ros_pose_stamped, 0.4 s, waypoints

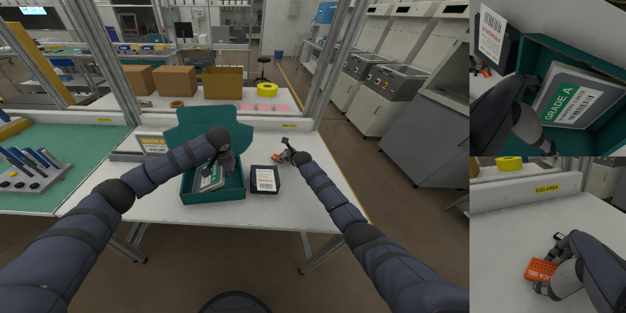R 740 -272 14, 44 44 -79, 73 -68 2, 25, tips 17 15 124, 15 65 125, 6 45 62, -10 42 56, -22 42 51. L 588 55 115, 52 53 -67, 8 75 66, 92, tips 1 14 120, 29 -96 125, 7 -89 124, -10 -43 56, -22 -42 51. Base. Camera 133 -4 594, 73 -3 -68, -5 -100 0
right_pose: {position: {x: 0.7399, y: -0.2725, z: 0.0140}, orientation: {x: -0.866, y: -0.379, z: -0.304, w: 0.119}}
right_gripper: {position: 0.0251}
right_thumb: {thumb_x: 0.0170, thumb_y: 0.0149, thumb_z: 0.1245}
right_index: {index_x: 0.0148, index_y: 0.0652, index_z: 0.1254}
right_middle: {middle_x: 0.0064, middle_y: 0.0448, middle_z: 0.0623}
right_ring: {ring_x: -0.0104, ring_y: 0.0419, ring_z: 0.0562}
right_little: {little_x: -0.0220, little_y: 0.0416, little_z: 0.0513}
left_pose: {position: {x: 0.5878, y: 0.0549, z: 0.1151}, orientation: {x: 0.132, y: 0.904, z: 0.329, w: 0.241}}
left_gripper: {position: 0.0919}
left_thumb: {thumb_x: 0.0008, thumb_y: 0.0144, thumb_z: 0.1201}
left_index: {index_x: 0.0292, index_y: -0.0960, index_z: 0.1250}
left_middle: {middle_x: 0.0072, middle_y: -0.0889, middle_z: 0.1240}
left_ring: {ring_x: -0.0103, ring_y: -0.0430, ring_z: 0.0556}
left_little: {little_x: -0.0219, little_y: -0.0417, little_z: 0.0509}
base: {forward: 0.0000, left: 0.0000, turn_left: 0.000}

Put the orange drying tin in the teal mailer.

right_pose: {position: {x: 0.7399, y: -0.2729, z: 0.0130}, orientation: {x: -0.866, y: -0.379, z: -0.303, w: 0.118}}
right_gripper: {position: 0.0099}
right_thumb: {thumb_x: 0.0179, thumb_y: 0.0487, thumb_z: 0.1155}
right_index: {index_x: 0.0208, index_y: 0.0351, index_z: 0.1123}
right_middle: {middle_x: 0.0064, middle_y: 0.0448, middle_z: 0.0622}
right_ring: {ring_x: -0.0102, ring_y: 0.0434, ring_z: 0.0555}
right_little: {little_x: -0.0213, little_y: 0.0408, little_z: 0.0518}
left_pose: {position: {x: 0.5880, y: 0.0472, z: 0.1003}, orientation: {x: 0.119, y: 0.921, z: 0.278, w: 0.245}}
left_gripper: {position: 0.0805}
left_thumb: {thumb_x: 0.0006, thumb_y: 0.0147, thumb_z: 0.1199}
left_index: {index_x: 0.0271, index_y: -0.0860, index_z: 0.1267}
left_middle: {middle_x: 0.0081, middle_y: -0.0745, middle_z: 0.1213}
left_ring: {ring_x: -0.0106, ring_y: -0.0433, ring_z: 0.0554}
left_little: {little_x: -0.0215, little_y: -0.0416, little_z: 0.0509}
base: {forward: 0.0001, left: 0.0000, turn_left: 0.000}
